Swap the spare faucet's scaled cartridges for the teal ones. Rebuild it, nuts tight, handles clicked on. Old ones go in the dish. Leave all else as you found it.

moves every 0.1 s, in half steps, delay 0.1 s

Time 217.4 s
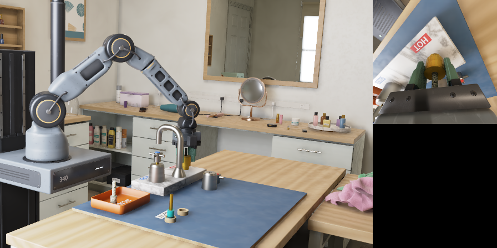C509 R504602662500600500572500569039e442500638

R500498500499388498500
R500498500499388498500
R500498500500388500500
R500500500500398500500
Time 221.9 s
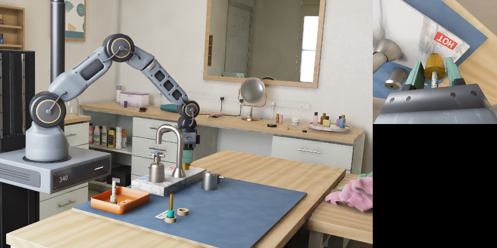C509 R504602662500600500501500600047e442500638

R500498500500610500500
R500500500500612500500
R500500500500610500500
R499500498502610499500
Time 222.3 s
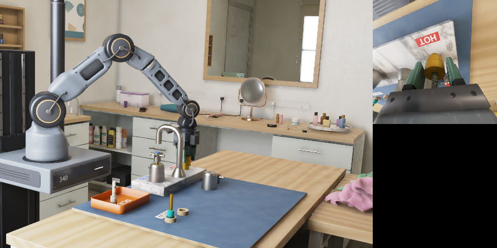C509 R504602662500600500574500568047e442500639

R499500498502612499500
R500500500500612500500
R500500500500612500500
R500500500500612500500
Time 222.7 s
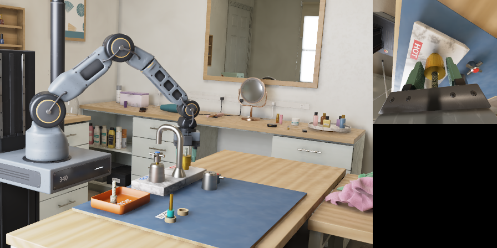C509 R504602662500600500600500490047e442500638

R500500500500612500500
R500500500500610500500
R500500500502604499460
R500500500502568499460
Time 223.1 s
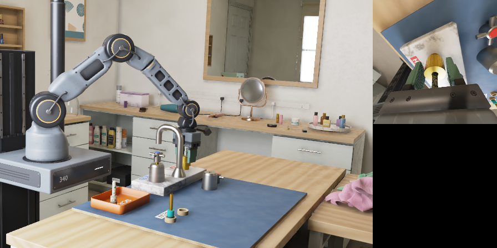C509 R504602662500600500561500421047e442500638

R500500500500518500460
R500500500498458501460
R500500500500412500490
R500500500499392498490
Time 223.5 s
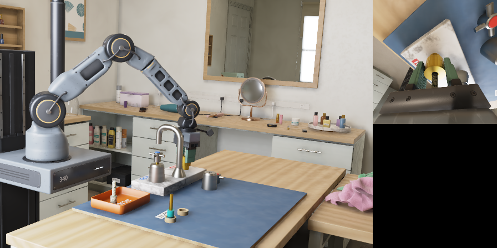C509 R504602662500600501577501436039e442500638

R500500500499386498490
R500500500498388501500
R500500500498390501500
R500500500499388498500
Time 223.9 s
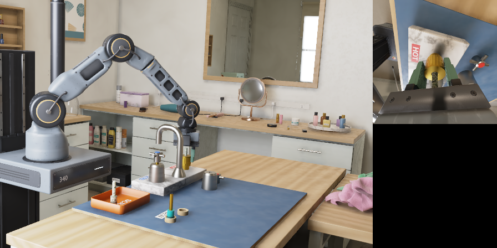C509 R504602662500600500599500514039e442500638

R500500500500388500500
R500500500500388500500
R500500500499388498500
R500500500499388498500
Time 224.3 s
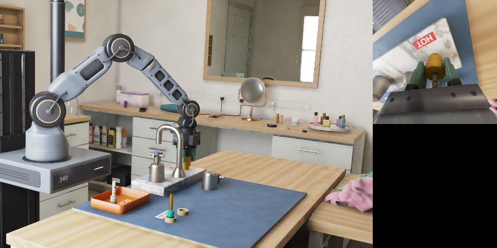C509 R504601662500600500555500583039e442500638

R500500500500390500500
R500500500500388500500
R500500500500398500500
R500500500500434500500
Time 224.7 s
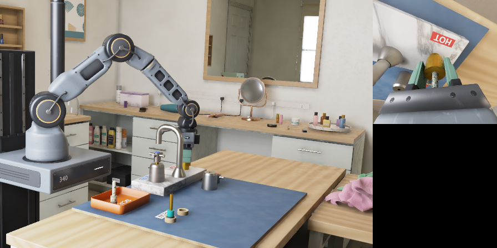C509 R504601662500600500478500598039e442500638

hold
hold
hold
R500500500500500500510
R500500500500506500508
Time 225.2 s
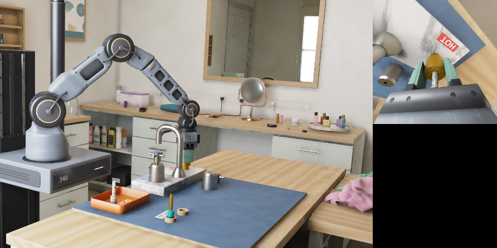C509 R504601662500600500468500595039e442500638

R500500500500544500500
R500500500500588500500
R500500500500608500500
R500500500500610500500
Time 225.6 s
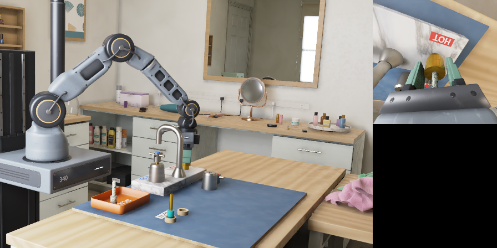C509 R504601662500600500521500598047e442500638

R500500500500610500500
R500500500500612500500
R500498500500610500500
R500498500500612500500
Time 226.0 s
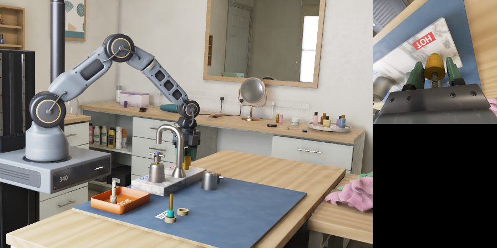C509 R504601662499600500586501550047e442500638

R500500500501612498500
R499500498501612498500
R499500498500610500500
R500500500501604502460
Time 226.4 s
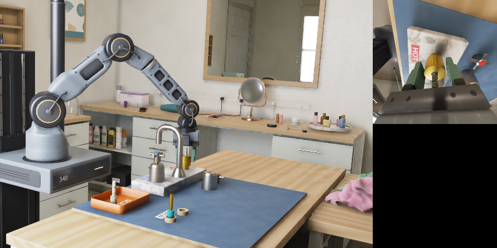C509 R504601662500600500595500470047e442500638

R500500500500568500460
R500500500500518500460
R500500500500458500500
R500500500500412500460
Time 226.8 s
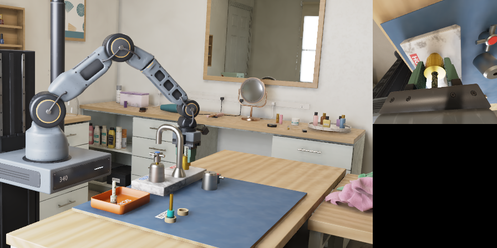C509 R504601662500600500589500455038e442500638

R500500500500390500500
R500500500500386500500
R500500500500390500500
R500500500499390498500
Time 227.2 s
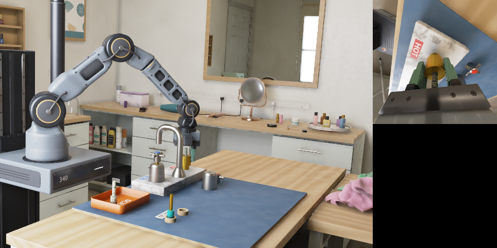C509 R504601662500600500594500534038e442500638

R500500500499388498500
R500500500500388500500
R500500500499388498500
R500500500499388498500
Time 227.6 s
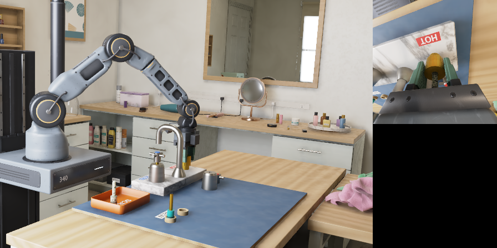C509 R504601662500600500538500593038e442500638

R500500500499388498500
R500500500499396498510
R500500500499432498509
R500500500499482498500
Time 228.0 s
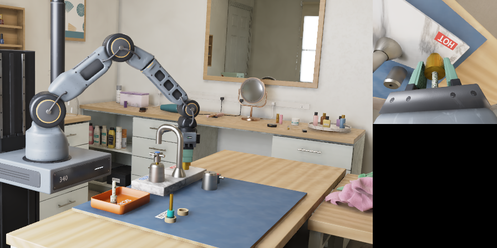C509 R504601662499600500469500595038e442500638

R500500500499542498500
R500500500500588500500
R502500499500608500500
R501500498500610500500
